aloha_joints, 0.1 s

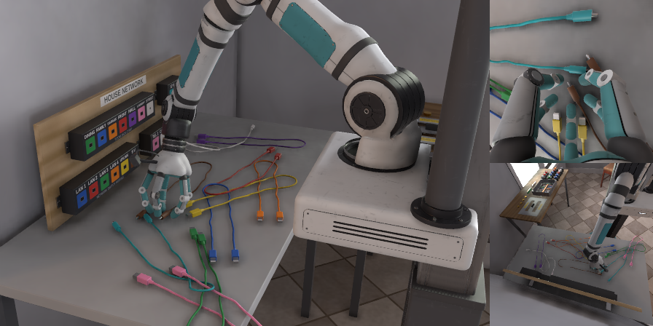R joints 21 51 99 32 42 45, 563 -94 23, 1 37 -93, -2 -93 -37, 48, tips 0 -33 146, 31 -10 147, 19 26 145, -19 26 145, -31 -10 147. Torso joints 731. Base. Camera -10 988 707, 29 -86 -41, -94 -33 3
[0.358, 0.893, 1.730, 0.553, 0.726, 0.777, 0.31, 0.000, -0.033, 0.146, 0.031, -0.010, 0.147, 0.019, 0.026, 0.145, -0.019, 0.026, 0.145, -0.031, -0.010, 0.147, 0.731, 0.000, 0.000, 0.000]

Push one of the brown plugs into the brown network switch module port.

[0.358, 0.885, 1.734, 0.551, 0.732, 0.780, 0.36, 0.000, -0.033, 0.146, 0.031, -0.010, 0.147, 0.023, 0.031, 0.148, -0.023, 0.032, 0.148, -0.031, -0.010, 0.147, 0.731, 0.000, 0.000, 0.000]
